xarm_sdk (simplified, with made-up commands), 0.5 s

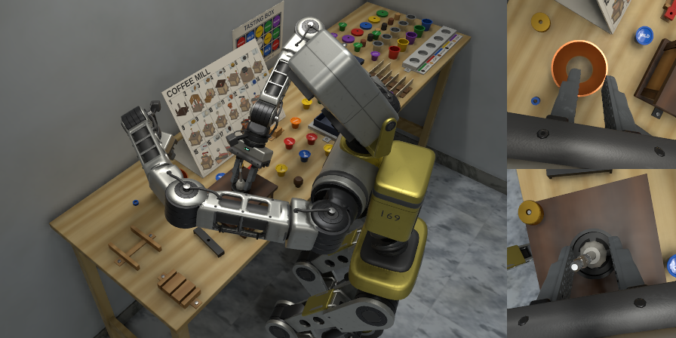R 349 14 127, 12 45 -88, 97 -26 0, 38. L 563 52 185, 0 -45 -89, -100 0 0, 25. Base. Camera -89 894 1140, 30 -65 -70, -91 -41 0
right.set_servo_cartesian([349.3, 14.0, 126.5, -180.0, -27.8, 75.1])
right.set_gripper_position(292)
left.set_servo_cartesian([563.4, 51.5, 184.7, -179.9, -27.0, -90.0])
left.set_gripper_position(193)
base.move(0.0, 0.0, 0.0)

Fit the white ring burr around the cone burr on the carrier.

right.set_servo_cartesian([349.1, 14.1, 176.7, -179.9, -27.6, 75.1])
left.set_servo_cartesian([564.0, 55.4, 143.1, -179.9, -26.9, -77.7])
left.set_gripper_position(752)
